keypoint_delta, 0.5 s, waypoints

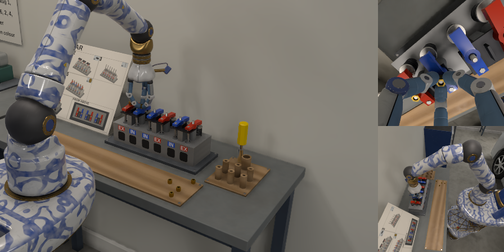R -138 592 1419, 0 100 0, -16 0 -99, 7, tips 0 -12 146, 10 5 146, -10 6 146. Base. Camera 737, 2 43 90, 100 -4 0

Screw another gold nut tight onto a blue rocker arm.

R499500500502499493502499507t500503498i496498498m504497498 B500500500
